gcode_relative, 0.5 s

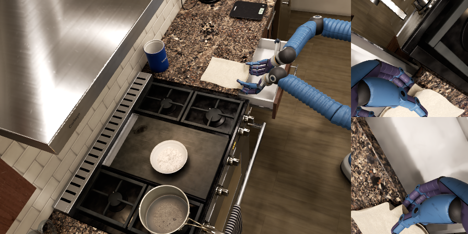R 755 -614 944, 81 -57 -14, -24 -9 -97, 30, tips 15 19 144, 23 64 142, 6 64 143, -10 65 137. L 862 -517 945, 60 -78 -15, 11 -10 99, 29, tips 15 -19 145, 23 -64 142, 6 -64 142, -10 -64 137. Camera 1418 565 2310, -9 -61 -79, -92 36 -17

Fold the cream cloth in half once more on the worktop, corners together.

T1 G91 G1 X-3.1 Y2.4 Z-1.5 A1.9 B-0.7 C-2.0 S30.0
T2 G91 G1 X-0.4 Y-0.1 Z-0.5 A0.7 B0.3 C0.0 S29.1
